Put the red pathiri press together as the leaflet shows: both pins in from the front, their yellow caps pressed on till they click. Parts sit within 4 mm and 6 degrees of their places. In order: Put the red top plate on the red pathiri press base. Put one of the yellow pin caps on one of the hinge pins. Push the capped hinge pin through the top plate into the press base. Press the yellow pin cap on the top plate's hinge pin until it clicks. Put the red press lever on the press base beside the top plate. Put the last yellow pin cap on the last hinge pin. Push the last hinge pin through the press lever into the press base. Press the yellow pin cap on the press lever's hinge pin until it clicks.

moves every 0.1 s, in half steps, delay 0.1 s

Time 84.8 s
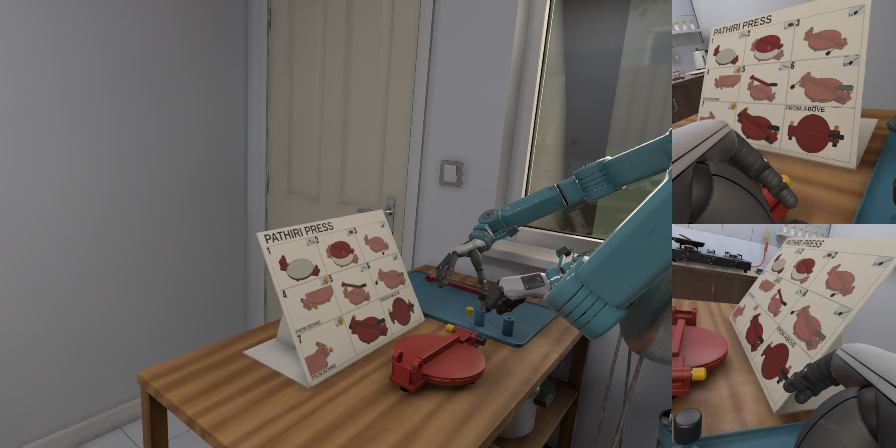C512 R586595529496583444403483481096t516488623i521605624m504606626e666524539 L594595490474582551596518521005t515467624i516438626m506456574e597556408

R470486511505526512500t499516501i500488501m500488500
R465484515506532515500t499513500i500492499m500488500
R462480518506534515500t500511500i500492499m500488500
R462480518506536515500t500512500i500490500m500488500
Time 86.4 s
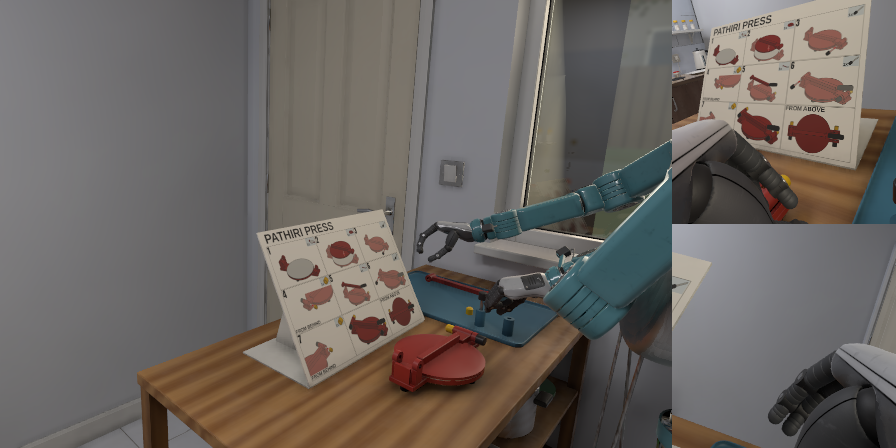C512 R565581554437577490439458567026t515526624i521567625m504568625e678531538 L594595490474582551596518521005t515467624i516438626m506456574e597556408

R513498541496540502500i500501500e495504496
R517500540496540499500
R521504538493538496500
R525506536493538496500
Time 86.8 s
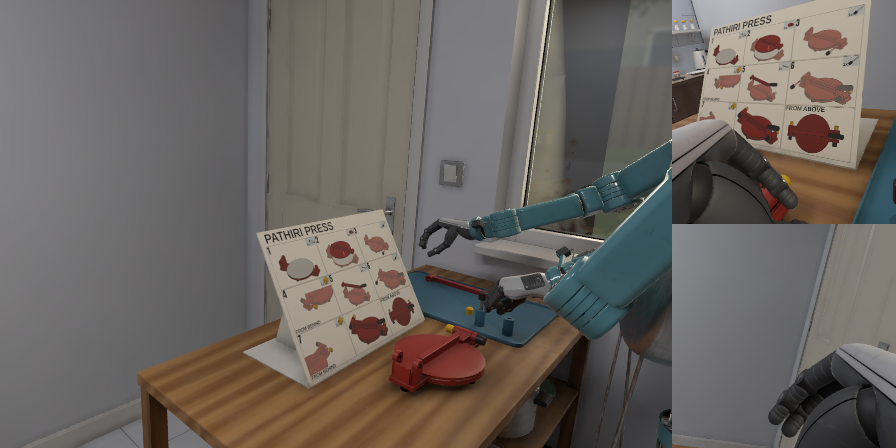C512 R568580564436576506460461583025t515527624i521567625m504566625e678532538 L594595490474582551596518521005t515467624i516438626m506456574e597556408

R527510533491538495500
R529512531489538494500
R530512530489536494500
R532514527489536494500
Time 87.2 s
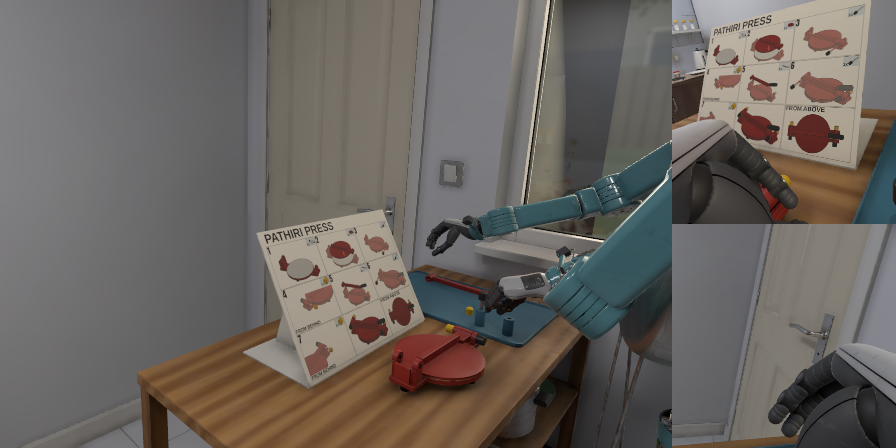C512 R574582572442579517484468593025t515527624i521567625m504566625e676534536 L594595490474582551596518521005t515467624i516438626m506456574e597556408

R536518522488536493500
R536520516486536491500e483500496
R535520514486536489500
R537520512485534487500
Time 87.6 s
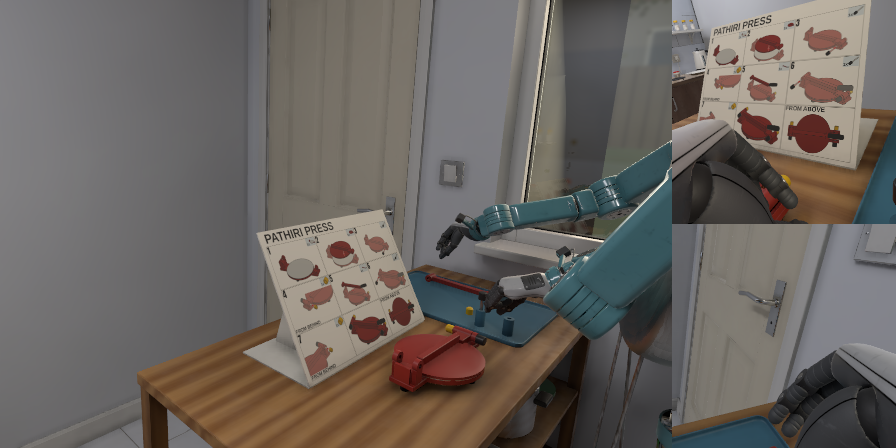C512 R582586577451584524508477597025t515527624i521567625m504566625e674535535 L594595490474582551596518521005t515467624i516438626m506456574e597556408

R538522508485534487500
R536524504483534486500
R534522500482532488500
R534520497480530486500
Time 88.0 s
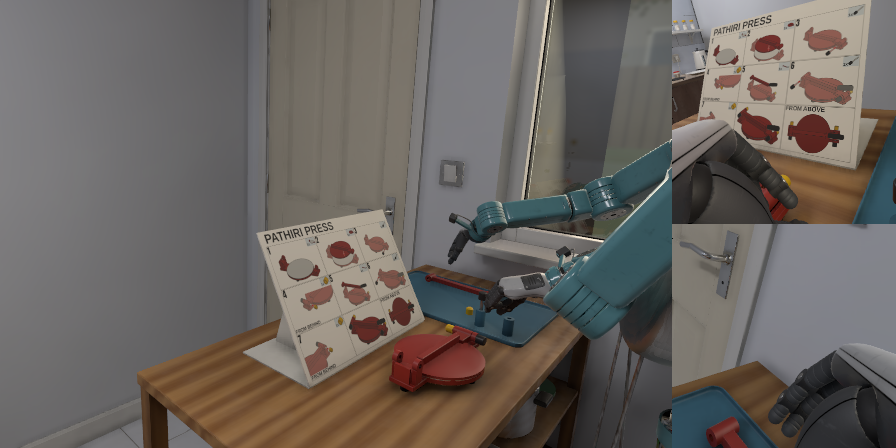C512 R589591579464590525528485595025t515527624i521567625m504566625e670536533 L594595490474582551596518521005t515467624i516438626m506456574e597556408

R534520494481530485500
R532520490480530483500
R530520486480530483500
R529520487480528483500
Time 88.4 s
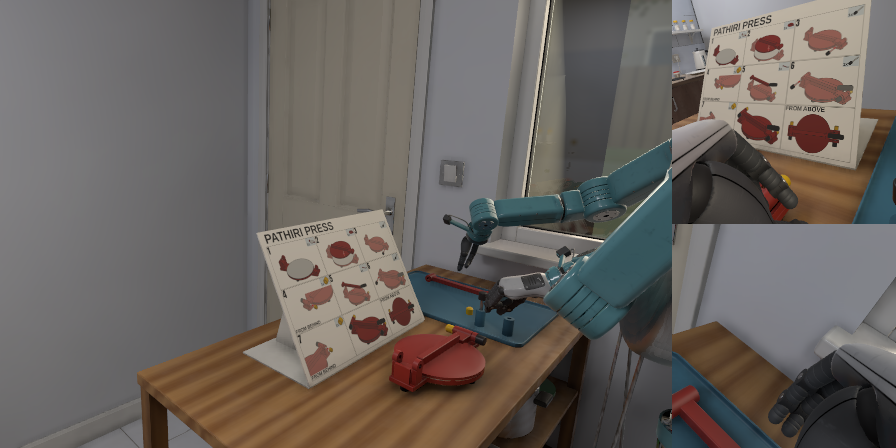C512 R598596577480597516550496587025t515527624i521567625m504566625e664536531 L594595490474582551596518521005t515467624i516438626m506456574e597556408

R525518489483524486500
R519514490486518489500
R511506493492510494500
hold
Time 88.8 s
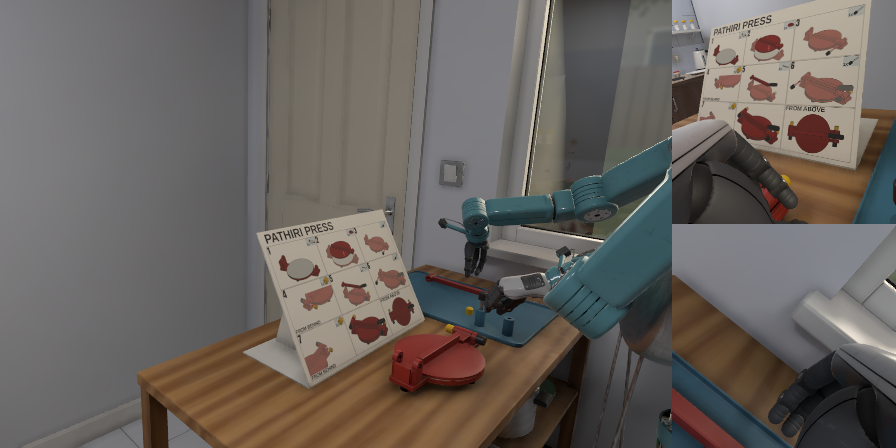C512 R603600574492599506564500577025t515527624i521567625m504566625e658536528 L594595490474582551596518521005t515467624i516438626m506456574e597556408

hold
hold
hold
R499512502
R496526502
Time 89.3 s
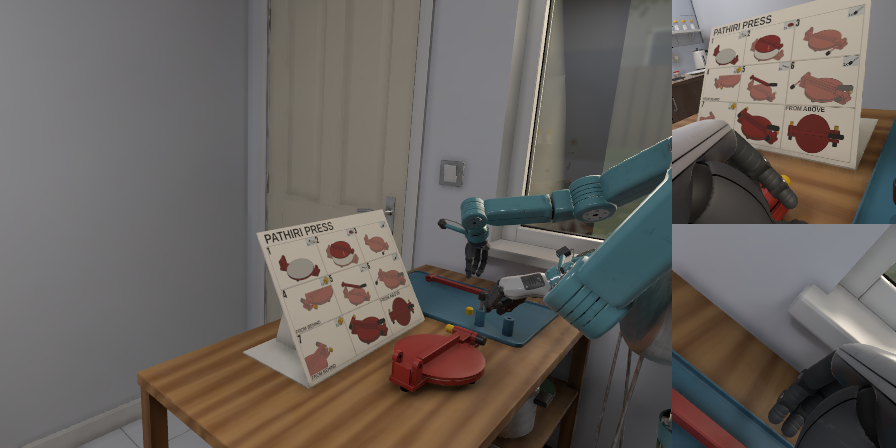C512 R604600574493600505565501576025t515527624i521567625m504566625e658536528 L594595490474582551596518521005t515467624i516438626m506456574e597556408

R494534501499500502500
R494534501
R497532500
R498528499500498500500
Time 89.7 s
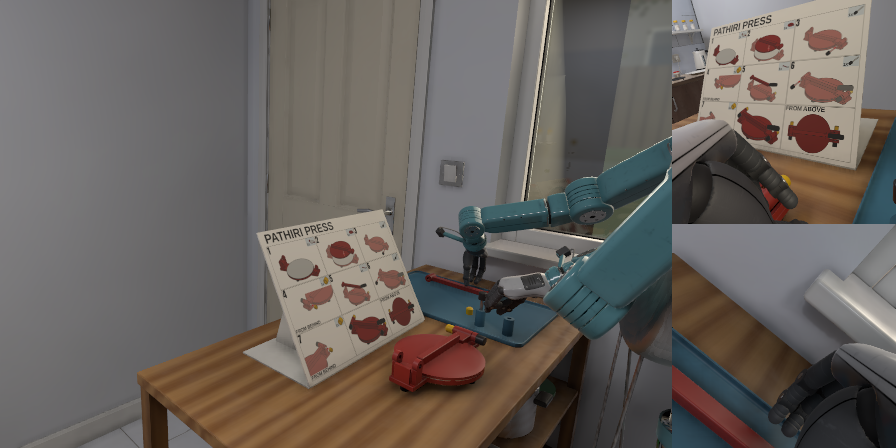C512 R603607574492600505565501576025t515527624i521567625m504566625e655536525 L594595490474582551596518521005t515467624i516438626m506456574e597556408

R500522500
R500518500
hold
R500502500
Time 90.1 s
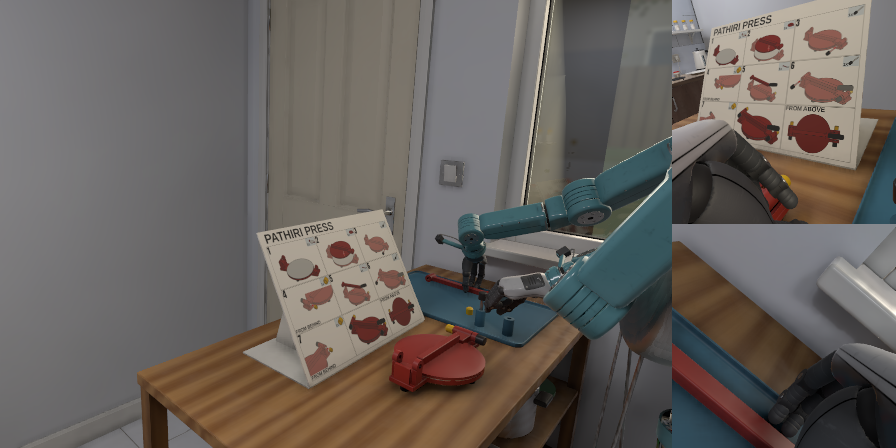C512 R603612574492600504565502576025t515527624i521567625m504566625e652537523 L594595490474582551596518521005t515467624i516438626m506456574e597556408

hold
hold
R501500498t500503500i500498500m500497500
Rt500505500i500496500m500495500
R501500498t500505500i500496500
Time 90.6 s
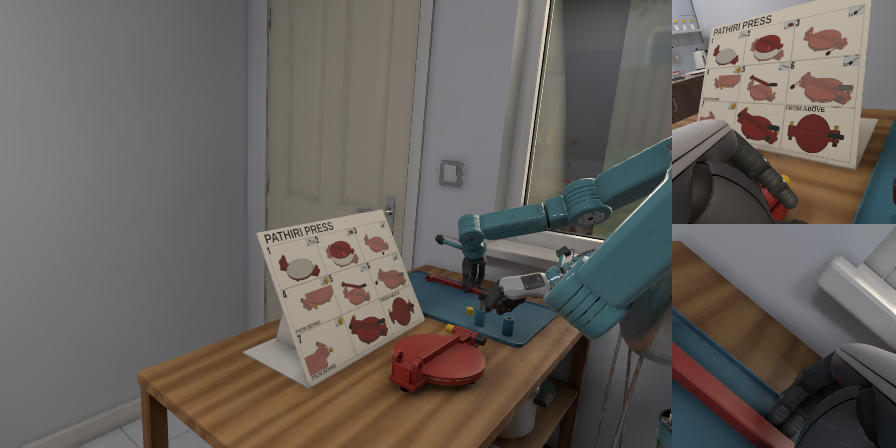C512 R603612574492600505565501576022t515528624i521566625m504565625e652537523 L594595490474582551596518521005t515467624i516438626m506456574e597556408

Rt500505500i500496500m500495500
Rt500505500i500496500m500495500
Rt500499500i500496500m500495500
Rt500499500i500495500m500501500
